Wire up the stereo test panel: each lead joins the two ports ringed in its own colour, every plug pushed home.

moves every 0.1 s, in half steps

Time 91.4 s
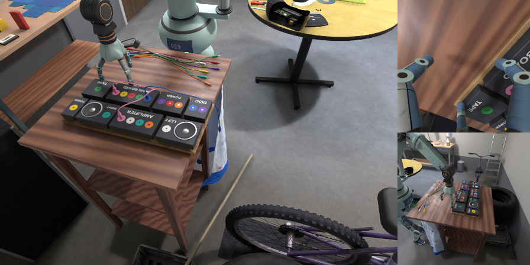C551 R415645444502600501473502404128t500432647i556539646m428534644e445533506

Ri504524492m493536483
Ri505518494m497527487
Ri507514495m501520491
Ri507510496m504515495
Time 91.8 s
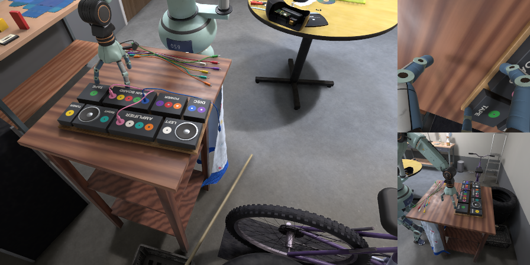C551 R414646442502600501472502404140t500432647i553551645m427555638e444534505

Ri507508496m507511497
Ri507505497m510507500
Ri507504497m513505501
Ri507503497m515502502
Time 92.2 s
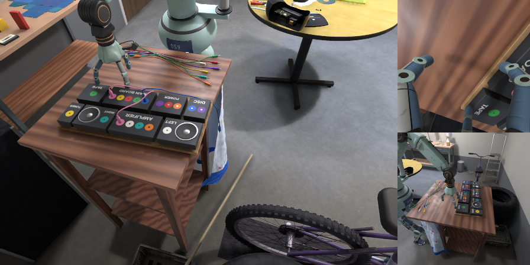C551 R413646441501600501472501404136t500432647i555549645m432553640e444534505

Ri507502498m514500503
Ri507501498m512499503
Ri506501499m510498503
Ri504500499m508497502
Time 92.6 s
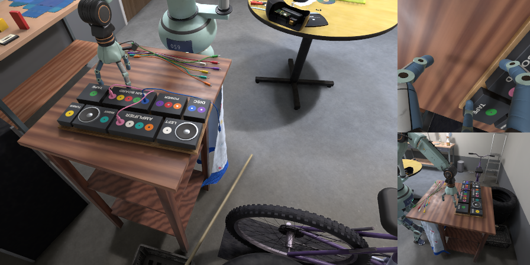C551 R414645441500600501473501404128t500432647i558545645m444548644e444534505

Ri503499500m505497502
R504494500t500503500i496491501m503488501
R509476517t500509500i491486502m504483501
R518454533i490487501m503485500
